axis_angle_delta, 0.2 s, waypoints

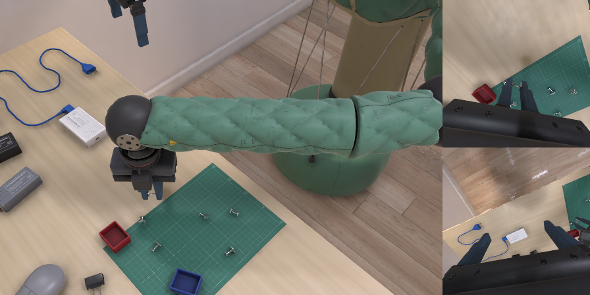R 836 6 257, 0 0 -100, 0 100 0, 110. L 952 266 60, -1 0 -100, -81 58 1, 17. Camera 1084 702 744, -35 -52 -78, -82 57 0

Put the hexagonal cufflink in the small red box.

right position: 0.0 0.0 0.0; rotation: 0.79 -0.61 -0.06 0.1
left position: 3.7 0.6 0.0; rotation: 0.00 -0.02 -1.00 16.3; gripper: 1.0
